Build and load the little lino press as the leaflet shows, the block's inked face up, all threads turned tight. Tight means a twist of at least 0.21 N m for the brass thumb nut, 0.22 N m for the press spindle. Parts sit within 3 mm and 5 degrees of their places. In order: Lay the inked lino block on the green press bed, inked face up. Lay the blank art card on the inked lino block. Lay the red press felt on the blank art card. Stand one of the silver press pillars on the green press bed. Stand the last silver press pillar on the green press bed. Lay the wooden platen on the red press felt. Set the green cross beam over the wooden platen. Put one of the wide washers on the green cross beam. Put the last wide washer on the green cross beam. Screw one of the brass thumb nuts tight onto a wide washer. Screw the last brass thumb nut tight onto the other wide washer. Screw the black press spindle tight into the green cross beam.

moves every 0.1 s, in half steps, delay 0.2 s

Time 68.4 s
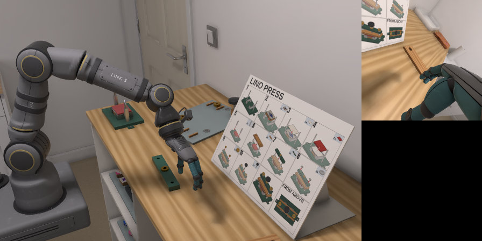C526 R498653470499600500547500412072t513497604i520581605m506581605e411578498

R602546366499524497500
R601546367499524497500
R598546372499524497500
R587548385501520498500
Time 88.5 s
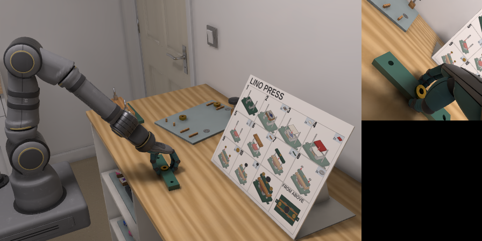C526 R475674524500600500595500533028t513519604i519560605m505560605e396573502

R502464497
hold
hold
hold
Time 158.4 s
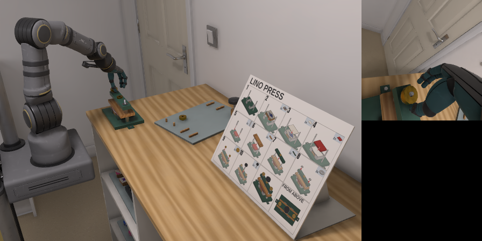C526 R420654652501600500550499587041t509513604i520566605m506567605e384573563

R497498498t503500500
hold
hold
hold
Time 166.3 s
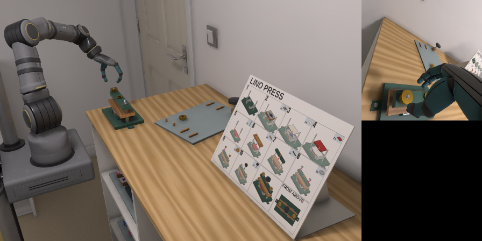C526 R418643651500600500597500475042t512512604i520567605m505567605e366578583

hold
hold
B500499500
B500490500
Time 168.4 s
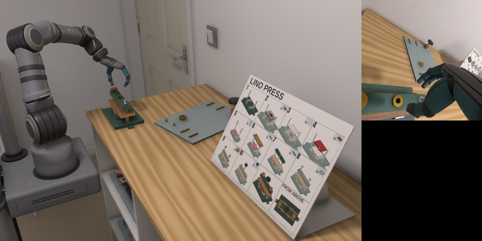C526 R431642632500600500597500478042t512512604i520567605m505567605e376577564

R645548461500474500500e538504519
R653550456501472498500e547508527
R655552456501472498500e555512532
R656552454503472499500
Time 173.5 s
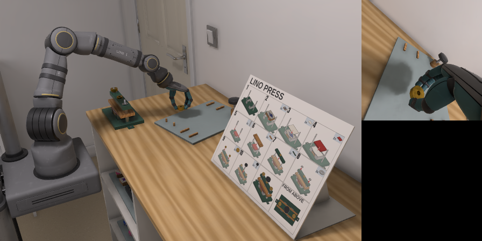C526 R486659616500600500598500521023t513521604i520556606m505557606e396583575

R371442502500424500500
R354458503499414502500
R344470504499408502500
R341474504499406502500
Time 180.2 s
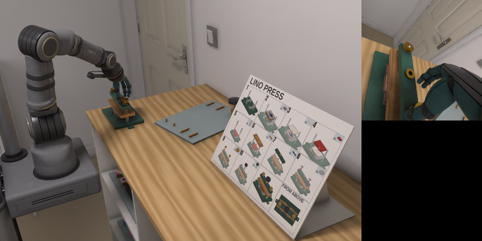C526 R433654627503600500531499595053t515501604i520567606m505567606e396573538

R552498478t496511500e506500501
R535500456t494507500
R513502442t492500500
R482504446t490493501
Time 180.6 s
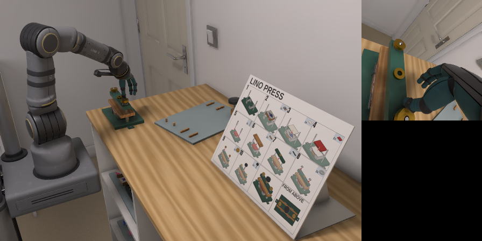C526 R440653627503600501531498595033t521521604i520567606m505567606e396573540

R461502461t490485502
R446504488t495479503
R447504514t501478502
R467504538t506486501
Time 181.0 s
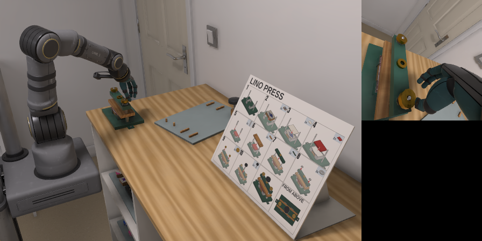C526 R437653621503600501531498595037t503517603i520567606m505567606e396574532

R492502550t509495500
R522500544t510502501
R543500529t507507500
R553498502t502510500e505500527
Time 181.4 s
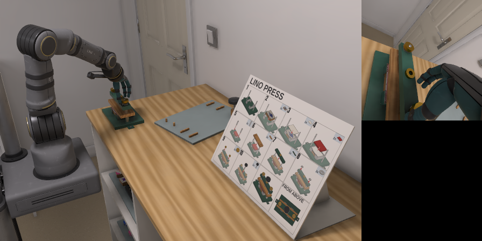C526 R433654627503600500531499595055t513499604i520567606m505567606e394573539

R552498478t497511500
R537500457t491510500
R516502441t487504501
R486502444t487495501
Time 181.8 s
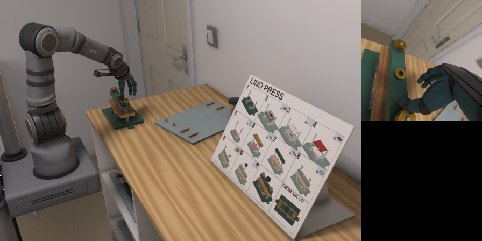C526 R440654626503600501532498595032t522522603i520567606m505567606e395573541

R462502459t489487502
R448504489t495481502
R447502516t501481502
R466502540t506489501
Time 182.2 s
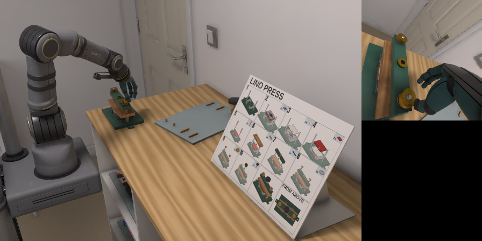C526 R437654621503600501531498595039t502515603i520567606m505567606e396573533

R492502550t510497501
R522502544t511504501
R543500529t508509501
R552498504t502511500
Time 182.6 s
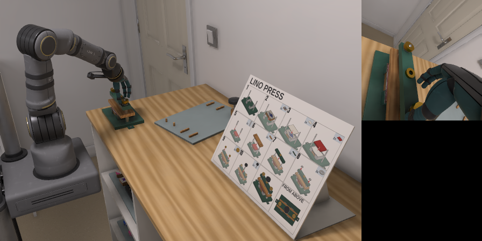C526 R433654627503600500531499595055t514499604i520567606m505567606e394573539

R552498478t497512500
R535500456t491510500
R514502440t488503500
R483502437t488495501
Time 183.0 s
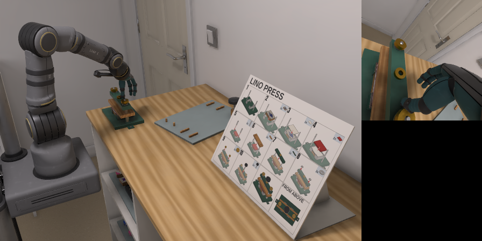C526 R440654626503600501531498595031t521523603i520567606m505567606e394573542

R458502443t491487502
R456500461t497482502
R469500478t503484502
Rt504492501
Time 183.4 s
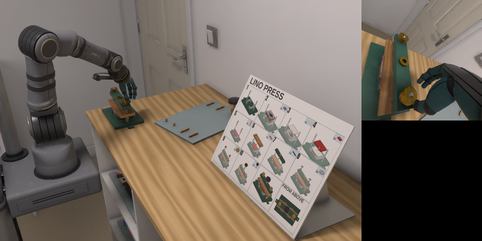C526 R436654619503600501531498595039t507515604i520567606m505567606e395574531

R498500496t504500501
Rt503504500
hold
R499500502
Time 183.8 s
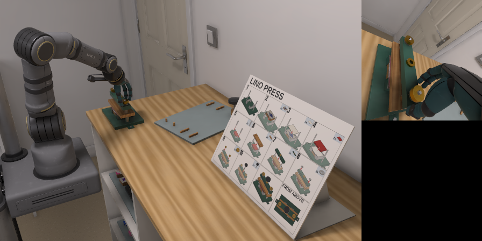C526 R434654618503600501531498595044t511510605i520567606m505567606e395574529

R491500522t501501500
R484500544e503496537
R490500557
R503500559
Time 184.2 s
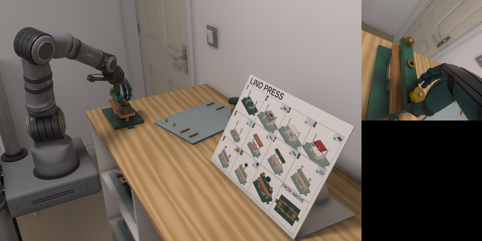C526 R433654620503600500531499595042t512512605i520567606m505567606e395573531

R525500546
R545498530
R557498503t497504500
R562498477t494504500
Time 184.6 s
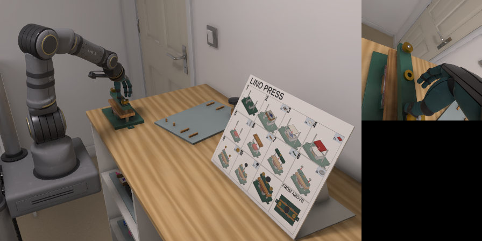C526 R435654629503600500531499595043t518511605i520567606m505567606e394573541

R544500449t492501499
R515502431t492496499
R476500437t495495500
R449496456t500496500
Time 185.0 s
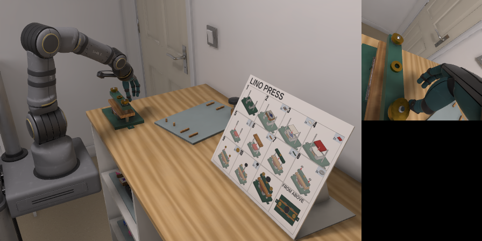C526 R441655623503600500531499595038t511516604i520567606m505567606e396573538

R454496476t502498501
Rt503499501
R489498495t502500500
hold
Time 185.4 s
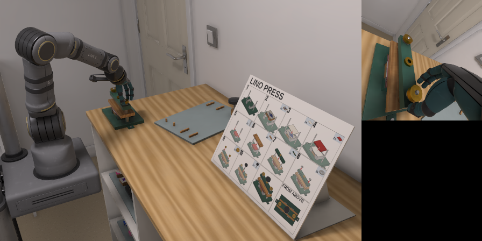C526 R435654618504600501531498595042t511512605i520567606m505567606e395574529

hold
hold
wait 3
R503500499501520503500t500506500i500494500m501494500
R504502500499538506500t500511500i500489500m501488500
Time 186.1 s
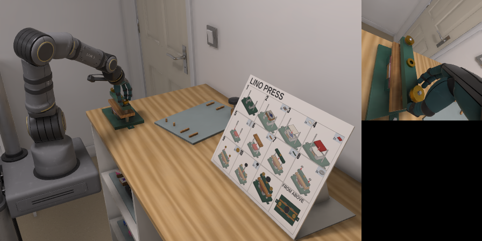C526 R434654618503600501531498595042t512512604i520567606m505567606e395574529

R503502502499536506500t500512500i500487500m500487500
R502502501500524504500t500510500i500494500m500494499
Rt501500500i500496500
Rt502513496i499494498m500493497
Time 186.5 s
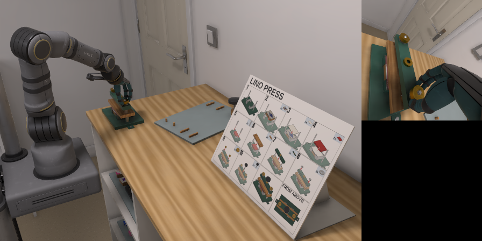C526 R434654618501600500545500589024t512520605i520556606m506557606e391573531

Rt504524491i498488496m499487495
R501500498500504500500t505532486i497485494m499483492e504500498
R501500498500522500500m499483493e502500497
R500500496500544500500t504531487i498484494m499482493
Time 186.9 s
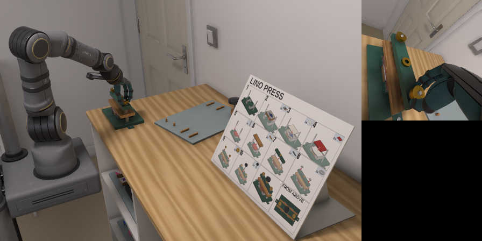C526 R434654618500600500548500588022t512521604i520555605m505557605e391573531

R500500496500562500500
R500500496500572500500
R500500496501576498500
R500500496501578498500
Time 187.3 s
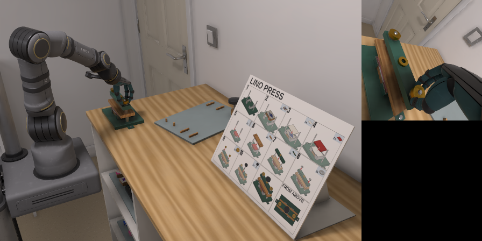C526 R434654618500600499566501575021t511523604i522555605m505557606e391573532

R500500496501578498500
R499500497500578500500e499498551
R499500497500578500500
R499500497500576500500
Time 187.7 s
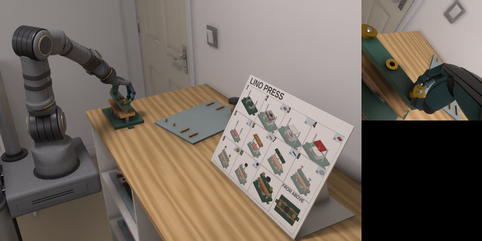C526 R434655618500600500591500542020t511523604i522555605m505557606e391573537

R499500497498576499500
R498500496497576501500t507530488i496483494m499482492
R498500496499572502500e458508575
R498500496499566502500
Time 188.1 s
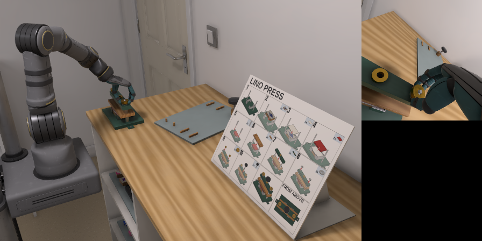C526 R434655618501600500600499502020t510523604i522555605m505557606e388573548

R499498497500562500500
R498498499500556500500
R497498498500542500500t507528488
hold
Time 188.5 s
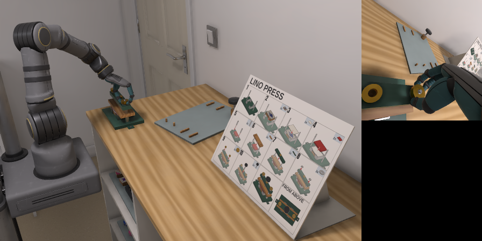C526 R434655618500600499594500467020t511523604i523555605m504556606e381575559

R498500496
hold
Rt509527489i494482493
hold
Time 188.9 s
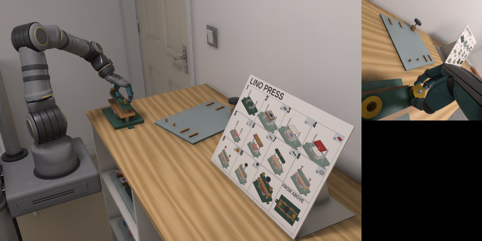C526 R434655618501600500589499454020t510523604i523555605m504557606e379576562

R498500496499504502500
R498498496499514502500t509529488
R498498496499528502500
R498500496501538503500
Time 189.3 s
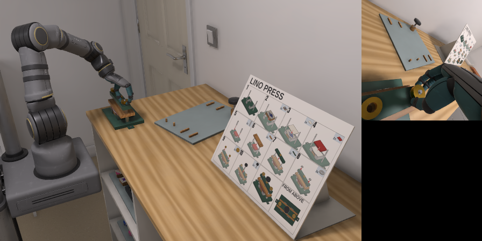C526 R434655618501600500588499453020t511523604i520556605m503556606e379576563

R497500498502542501500
R497500498502532501500
hold
hold
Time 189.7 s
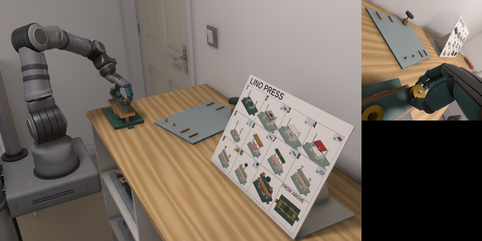C526 R434655618501600500578499438020t510523604i520556605m503556606e377579568

R495500497499504502500
hold
hold
R497498498501516503500
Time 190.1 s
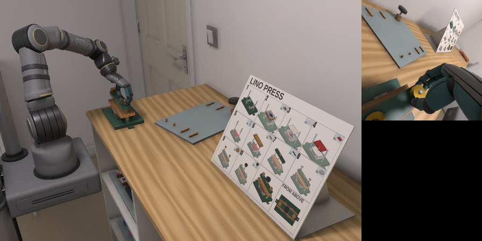C526 R434655618501600500575499434020t510523604i520556605m503556606e376579569

R497498498501528503500
R497500498501540503500
R495500497499542502500
R495500497499532502500e503516525
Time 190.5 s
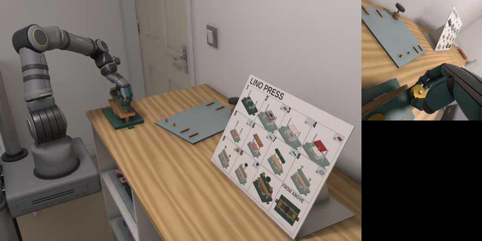C526 R434654618500600500570499428021t510523604i520556605m503556606e376581572

Rt512530487i497480492m501482491
R499500502502510501500m501485493
hold
Rt510530487m500487494
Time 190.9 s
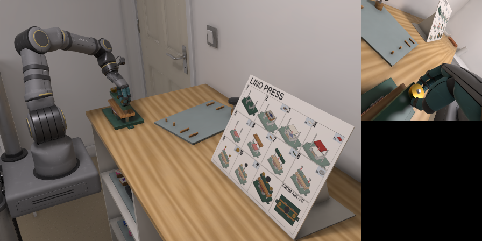C526 R434655617500600499557499418020t511523604i518557606m505553605e376583575

hold
R504498505501502503500
R506498506501518503500
R506498506502532501500
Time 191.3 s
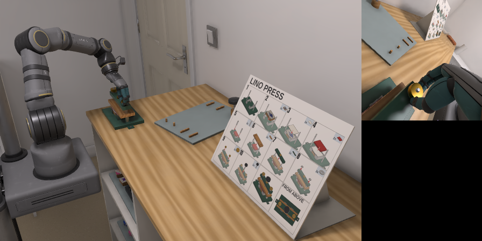C526 R433655617500600499556499417019t512523604i517557605m506553605e376583575

R506500506500532500500
hold
hold
hold
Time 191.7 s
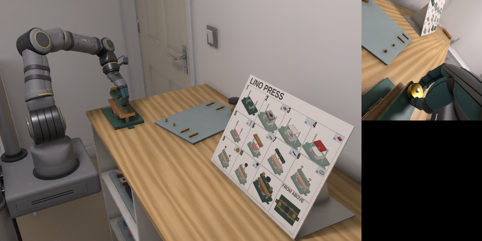C526 R433655617500600499544499410019t510523604i517557605m506553605e376585579

hold
Rt508522492i501484495m499490496
Rt503508498i500495499m500497499
Rt500499500i499500500m500501500
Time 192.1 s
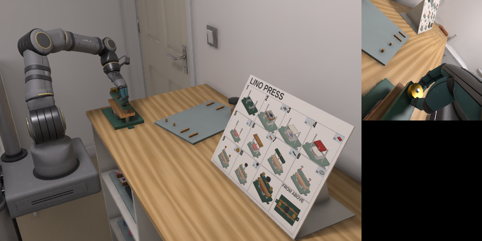C526 R433655617500600499542499409019t510523604i518557605m506553605e376586579

R504500505502500501500i499501500
Rt501498500i499501500m500501500
Rt501498500i499501500
Rt502494500i499505499m500505499
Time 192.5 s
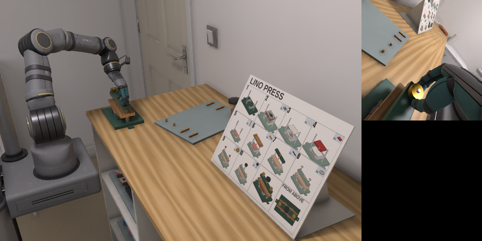C526 R433654617500600499542499409025t509521604i517560606m506557606e376586579

Rt503490500i501510499m500511499
Rt503492500m500512499
Rt502495501i501503500m500507500
Ri502498500m500501500
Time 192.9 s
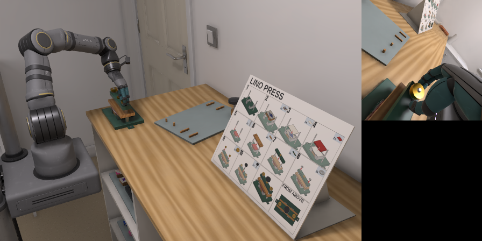C526 R434655618500600499542499409041t512513604i517569605m506566605e377586580

hold
Ri502498500
Rt500501500
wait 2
R503498499500486500500
R504498498500470500500e486490482
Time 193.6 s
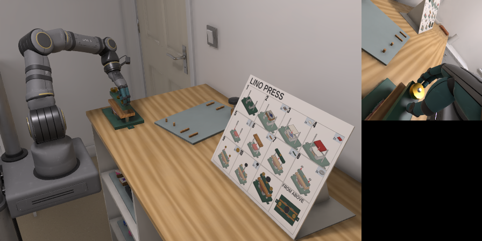C526 R434655618500600499542499409042t512512605i520566605m506567605e377586579

R504498498500444500500
R502498497502422501500
R504498498500404500500
R505500496500394500500e527446397
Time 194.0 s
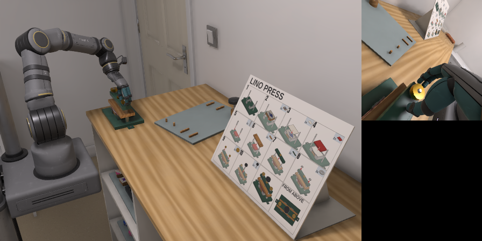C526 R434654618500600499563500422042t512512605i520566605m506567605e374583574

R504500498500394500500
R503502499500400500500
R500502500500416500500
R500504500500438500500
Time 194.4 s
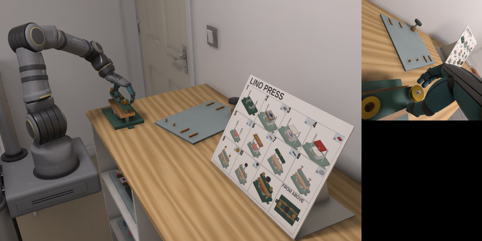C526 R435654617500600500595500468042t512512605i520566605m506567605e380575558

R500502500500462500500
hold
hold
hold
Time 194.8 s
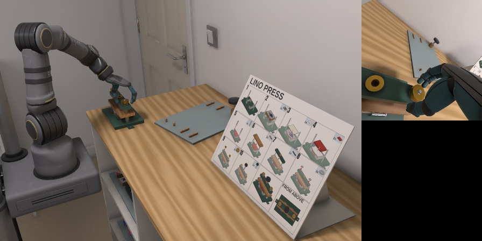C526 R434654618501600499600499495042t512512605i520566605m506567605e388573549

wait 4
R504498498
hold
hold
R504500498
hold
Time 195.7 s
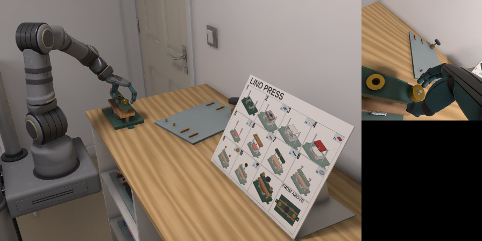C526 R434654617501600499600499496042t512512605i520566605m506567605e389573548

R503500499
hold
Rt500503500i500497501m500498501
Rt500508500i500492501m500492501
Rt500512500i500488500m500488500
Rt500512500m500487500
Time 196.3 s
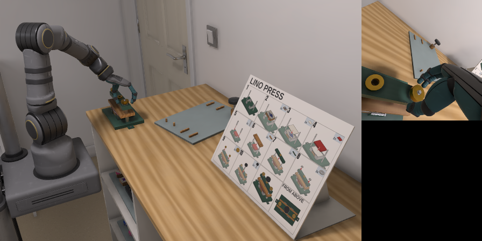C526 R435654618501600499600499496039t512513605i520565606m506566605e389573548

Rt500502500i500492500m500494500
Rt501506498i499496499m500498499
Rt502519494i498490497m499492496
Rt503530488i498486494m499487493
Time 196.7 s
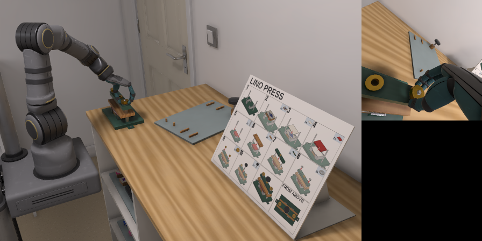C526 R435654618501600499600499496024t513520605i520556606m506557606e389573548

Rt504533486i498483494m499486493
Ri497483494m499485494
hold
hold
Rt503531487i497482494
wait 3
R502498497500502500500
R502498497500516500500
R500498496500530500500
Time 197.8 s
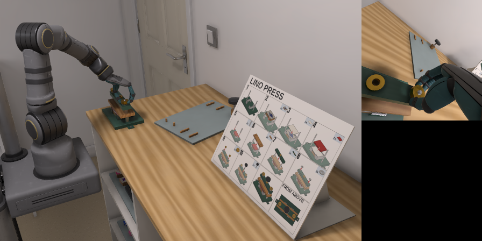C526 R434654618501600499600499496021t512522604i520556606m504555605e389573548

R499498494500542500500t503530488i498483494m501486494e453510548
R498498496500548500500
R498500496501552503500
R498500496501550503500t506528489m499486494
